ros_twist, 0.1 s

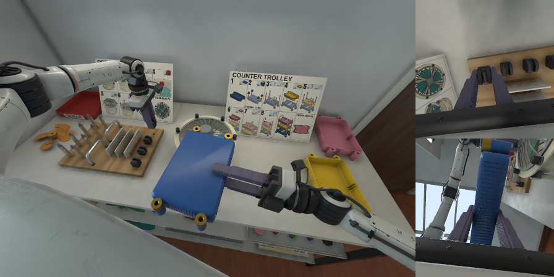R 341 88 234, -9 100 -1, 0 -1 -100, 45. L 541 478 102, 1 1 -100, -97 -24 -1, 27. Base. Head 23 48. Camera 143 31 598, 62 26 -74, 39 -92 0

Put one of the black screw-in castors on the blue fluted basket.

right_twist: {linear: {x: 0.000, y: 0.000, z: 0.000}, angular: {x: 0.00, y: 0.00, z: 0.00}}
right_gripper: {position: 0.035}
left_twist: {linear: {x: -0.035, y: -0.155, z: 0.168}, angular: {x: -0.01, y: 0.02, z: -0.07}}
left_gripper: {position: 0.016}
cmd_vel: {linear: {x: 0.000, y: 0.000}, angular: {z: 0.00}}
head: {pan: 0.00, tilt: 0.00}
